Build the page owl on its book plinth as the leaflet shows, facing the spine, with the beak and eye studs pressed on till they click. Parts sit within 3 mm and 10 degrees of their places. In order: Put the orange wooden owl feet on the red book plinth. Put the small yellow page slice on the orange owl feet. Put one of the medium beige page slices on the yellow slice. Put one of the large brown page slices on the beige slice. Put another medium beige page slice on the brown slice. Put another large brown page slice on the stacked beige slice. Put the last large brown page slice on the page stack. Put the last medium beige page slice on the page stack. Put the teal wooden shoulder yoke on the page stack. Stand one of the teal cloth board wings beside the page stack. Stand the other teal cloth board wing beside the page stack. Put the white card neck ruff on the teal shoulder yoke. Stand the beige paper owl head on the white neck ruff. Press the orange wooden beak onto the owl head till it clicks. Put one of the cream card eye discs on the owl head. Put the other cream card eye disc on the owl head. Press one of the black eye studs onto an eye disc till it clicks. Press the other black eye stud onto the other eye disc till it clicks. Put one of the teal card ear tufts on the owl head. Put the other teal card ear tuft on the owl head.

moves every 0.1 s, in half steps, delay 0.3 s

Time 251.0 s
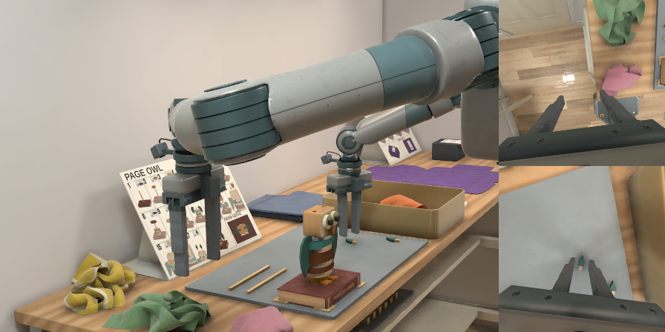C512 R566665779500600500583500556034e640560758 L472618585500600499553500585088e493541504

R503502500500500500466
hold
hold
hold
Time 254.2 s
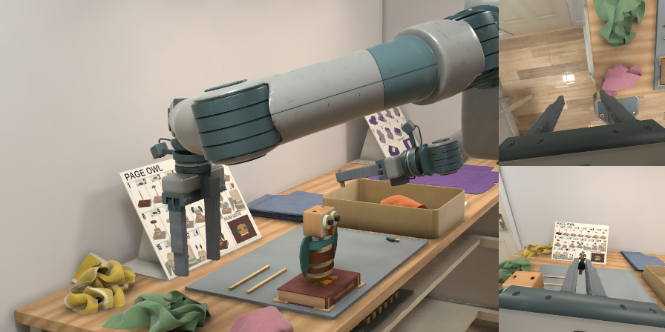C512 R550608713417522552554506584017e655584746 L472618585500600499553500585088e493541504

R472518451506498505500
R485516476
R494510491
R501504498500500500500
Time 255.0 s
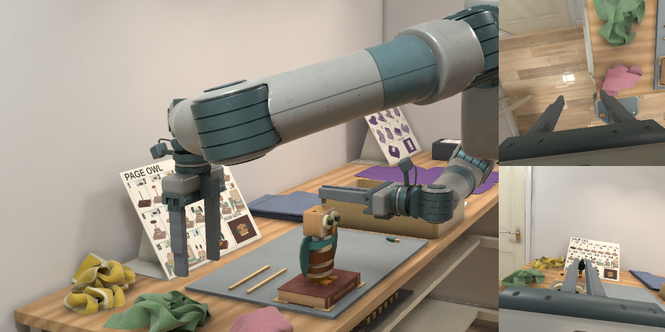C512 R538610688415500553553500585016e636604726 L472618585500600500553500585088e493541504

hold
hold
R503500502
hold
R503498502
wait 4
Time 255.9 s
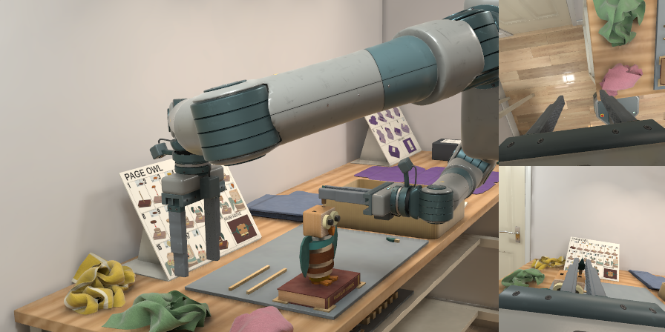C512 R538610688415500553553500585016e636605726 L472619585500600500553500585088e493541504

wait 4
R503500502
R503502502502500501500
R503504502
R502508501
hold
hold
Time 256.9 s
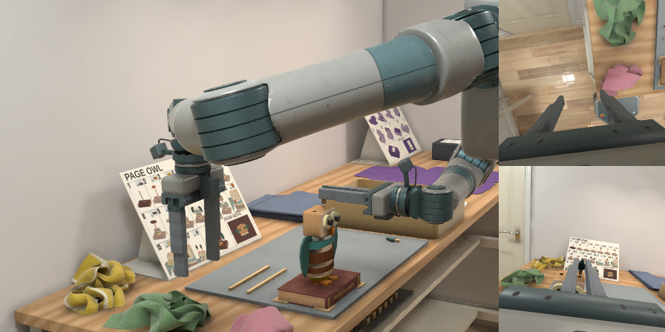C512 R538611689415500553553500585016e636604727 L472619585500600500553500585088e493541504

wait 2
R503500500
R503504500
R503508500501500498500
R504510501
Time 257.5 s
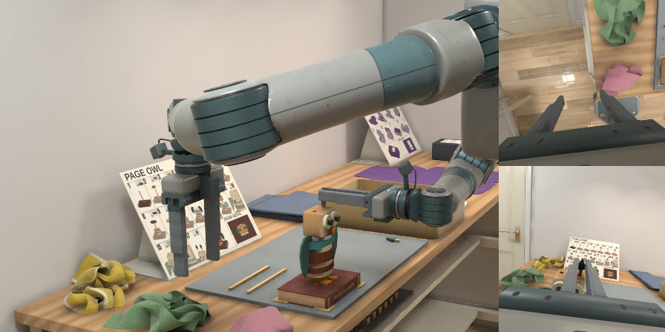C512 R538612689415500553553499585016e636605726 L472619585500600500553500585088e493541504

R504510501
R504510501
R503510500
R503512500
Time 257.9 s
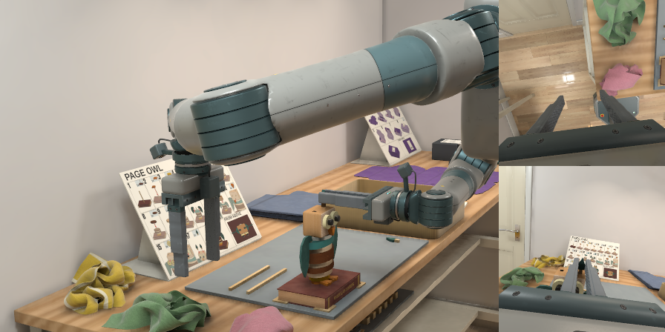C512 R538613689416500554553499584016e637605726 L472619585500600500553500585088e493541504

hold
R502504501
hold
hold
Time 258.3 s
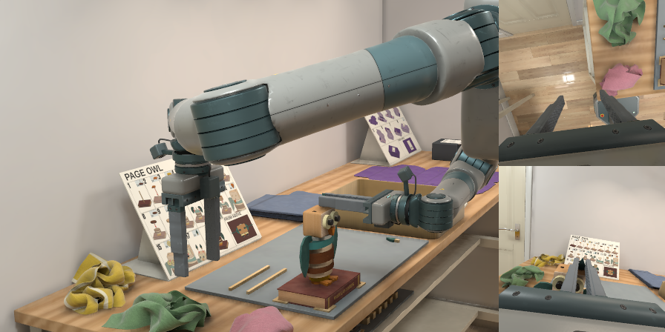C512 R538615689416500554553499584016e637605726 L472619585500600500553500585088e493541504

R503500500499500502510
R503500500500500500509
hold
hold
R506498499
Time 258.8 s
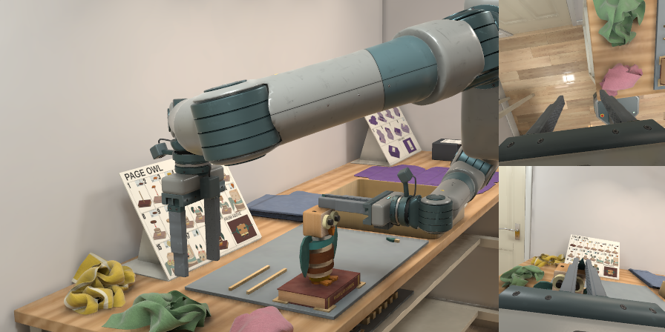C512 R538616689416500553553499584027e637605726 L472619585500600500553500585088e493541504

R511498496
R522498494
R532496494
R542492517495498496500e531482526
R549488555490498493500e549454558
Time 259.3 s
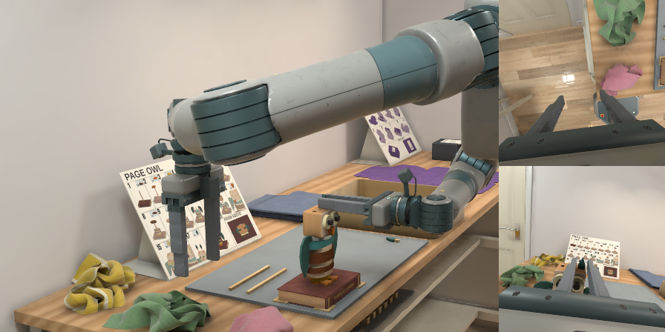C512 R539616688415500553553498585025e638606725 L472619585500600500553500585088e493541504

R553492596487496485500e570422589
R552504623483496477500e586396601
R549520630480496470500e590382599
R545534625477498465500e584378587
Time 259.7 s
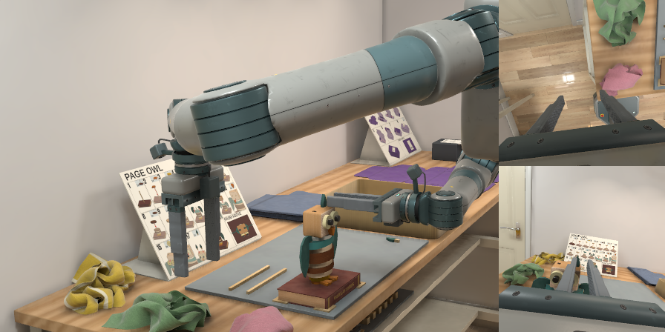C512 R545615691415503553553499585025e643603729 L472619585500600500553500585088e493541504

R542544613475498461500e574378574
R541548602473500457500
R542548593471500455500
R548546585471502453500
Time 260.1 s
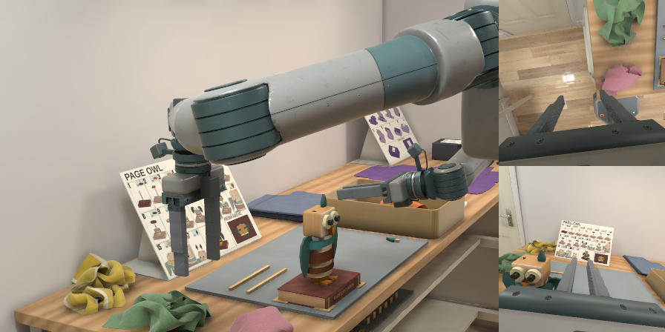C512 R553618712416523549551501586025e658585746 L472618585500600500553500585088e493541504

R555542580471504453500
R558540572472508451500
R561542569471508453509
R561544569472508454500
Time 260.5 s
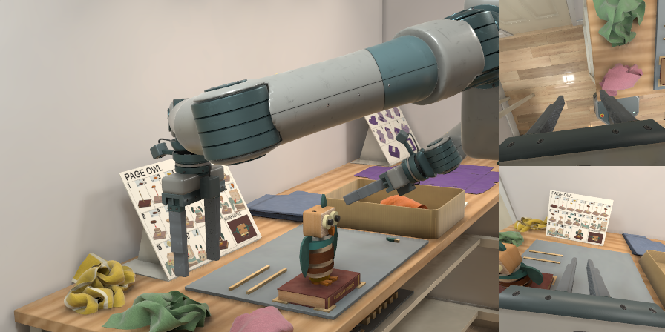C512 R559626729426551543551501586025e668565755 L472618585500600500553500585088e493541504

R561548572471508455500
R559550571471510455500
R558552572472510458500
R557552571472510461500
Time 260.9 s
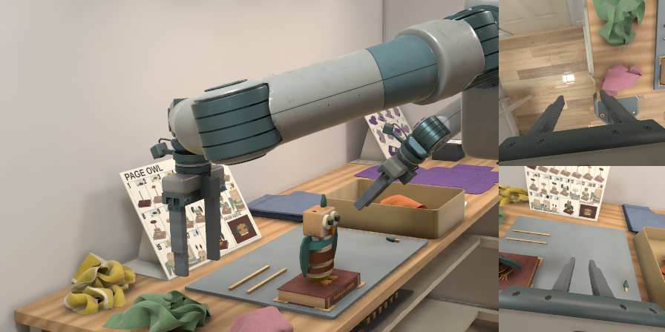C512 R569634742445576535555500584034e674551759 L472618585500600499553500585088e493541504

R557552574471510465500
R554550574471510468500
R553550576475510471500e470496507
R553552576476512472500e461500508
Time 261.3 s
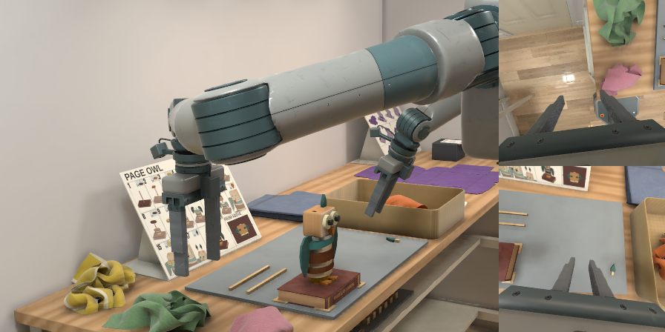C512 R579643755468592523559500581034e674545760 L472618585500600499553500585088e493541504

R551550574479512474500
R548548572483512477500
R538538556486508482500
R528524536491506488500
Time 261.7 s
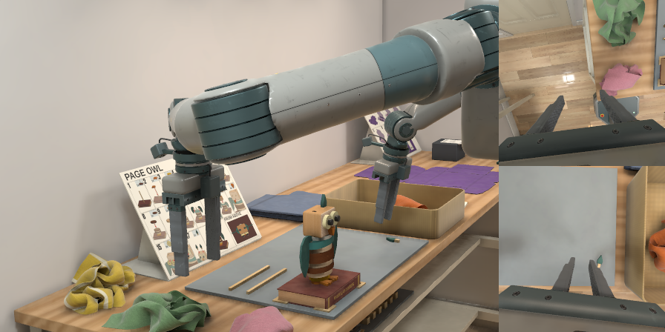C512 R588652768487599509564501577034e671543762 L472618585500600499553500585088e493541504

R517512518
hold
hold
hold
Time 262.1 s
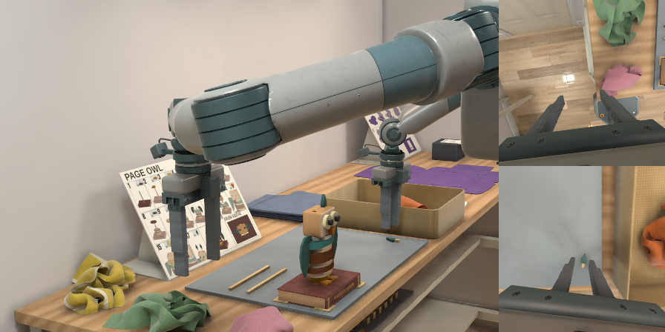C512 R595660779499600500568501573034e665546762 L472618585500600499553500585088e493541504

R500498500
hold
hold
hold
hold
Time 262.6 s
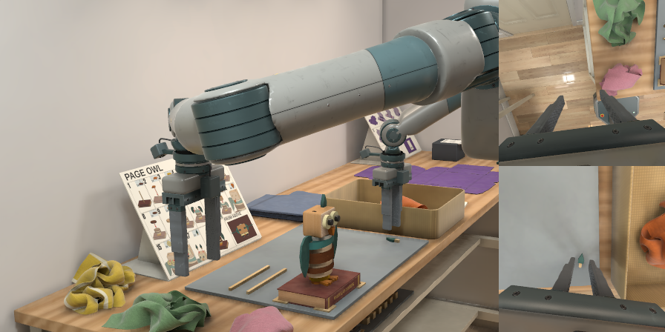C512 R596660780499600500569500573034e665546762 L472618585500600499553500585088e493541504

hold
R500496497
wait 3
R501502496
R501508496
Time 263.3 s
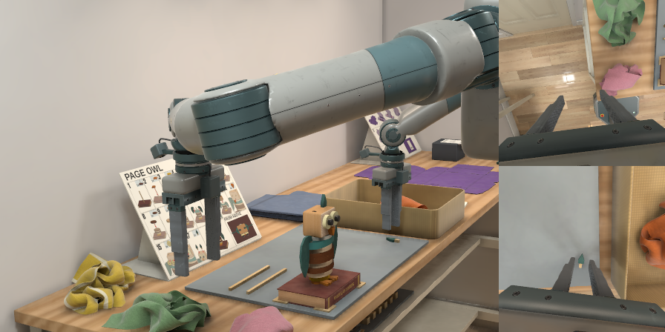C512 R595660780499600500569500573034e665546762 L472618585500600499553500585088e493541504

R501520496500502500500
R501532498
R501540498
R500542497
R501530498
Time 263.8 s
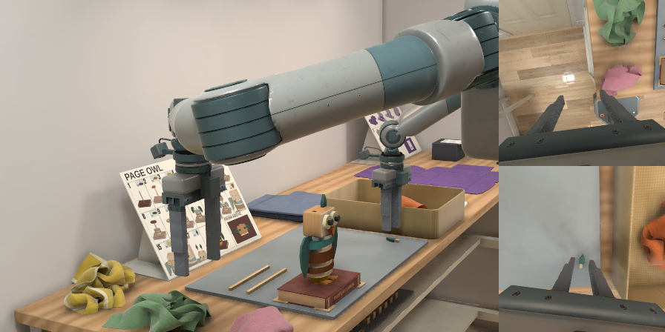C512 R595662780499600500569500572034e664547762 L472618585500600499553500585088e493541504

R502520497
hold
R501502498500500500466
hold
